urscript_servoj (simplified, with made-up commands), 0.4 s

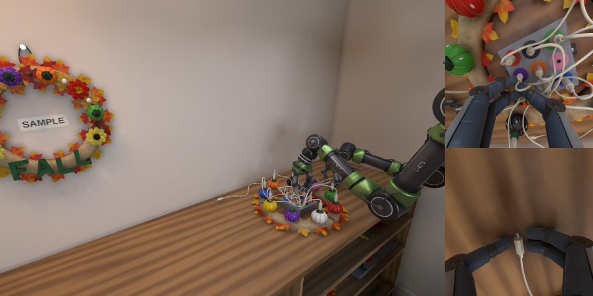R joints -19 16 87 -22 -66 -146, 614 -81 -1, 4 0 -100, -98 21 -4, 21, tips 0 -20 129, 12 18 130, -12 18 130. L joints -2 14 106 -26 -100 -124, 557 227 86, 0 -17 -99, 48 86 -15, 0, tips 0 4 144, 12 -10 147, -12 -1 145. Torso joints 613. Base. Camera -89 1071 630, 81 -50 -31, -53 -85 -3
right: servoj([-0.3282, 0.2726, 1.5126, -0.3847, -1.1472, -2.5544])
right: rq_move(213)
right: set_thumb([0.000, -0.020, 0.129])
right: set_index([0.012, 0.018, 0.130])
right: set_middle([-0.012, 0.018, 0.130])
left: servoj([-0.0376, 0.2419, 1.8483, -0.4581, -1.7398, -2.1667])
left: rq_move(255)
left: set_thumb([0.000, 0.004, 0.144])
left: set_index([0.012, -0.010, 0.147])
left: set_middle([-0.012, -0.001, 0.145])
set_torso([0.613])
set_base([0.000, 0.000, 0.0000])

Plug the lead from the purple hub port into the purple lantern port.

right: servoj([-0.3289, 0.2741, 1.5027, -0.3861, -1.1434, -2.5505])
right: rq_move(227)
right: set_thumb([0.000, -0.016, 0.130])
right: set_index([0.012, 0.014, 0.131])
right: set_middle([-0.012, 0.014, 0.131])
left: servoj([-0.0322, 0.2384, 1.8376, -0.4469, -1.7290, -2.1616])
left: set_thumb([0.000, -0.020, 0.129])
left: set_index([0.012, 0.012, 0.136])
left: set_middle([-0.012, 0.016, 0.136])
set_base([0.000, 0.000, -0.0002])
